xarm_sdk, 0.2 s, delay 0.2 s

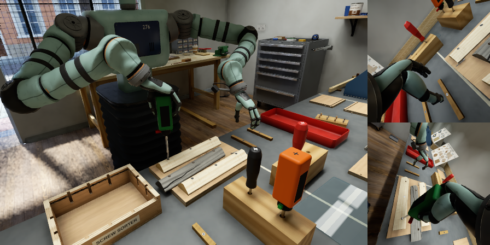R 421 -105 1014, -9 5 -99, 54 84 0, 37, tips 12 16 104, 17 64 105, 3 67 105. L 469 206 897, 0 0 -100, -100 -3 0, 58, tips 13 -4 105, 18 -75 106, 3 -75 106. Base. Camera 933 -387 1251, -75 51 -43, 58 81 -5
right.set_servo_cartesian([420.6, -104.6, 1013.8, -179.8, -5.8, 147.0])
right.set_gripper_position(391)
right.move_thumb(11.5, 15.5, 103.9)
right.move_index(17.0, 63.9, 105.3)
right.move_middle(3.4, 66.5, 104.8)
left.set_servo_cartesian([469.4, 206.2, 896.9, 179.9, -0.1, -88.4])
left.set_gripper_position(617)
left.move_thumb(12.9, -3.5, 104.7)
left.move_index(17.8, -74.5, 105.6)
left.move_middle(3.3, -74.6, 105.6)
base.move(0.0, 0.0, 0.0)

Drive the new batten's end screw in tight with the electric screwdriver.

right.set_servo_cartesian([419.9, -104.7, 1005.3, -179.7, -5.7, 147.0])
right.set_gripper_position(233)
right.move_thumb(12.5, 39.6, 97.0)
right.move_index(16.6, 46.5, 101.7)
right.move_middle(3.1, 58.4, 102.9)
left.set_servo_cartesian([469.2, 206.2, 896.8, 179.8, -0.1, -88.4])
left.set_gripper_position(621)
left.move_thumb(12.6, -3.2, 104.7)
left.move_index(17.4, -74.5, 105.6)
left.move_middle(3.3, -74.8, 105.6)
base.move(0.0, 0.2, 0.0)
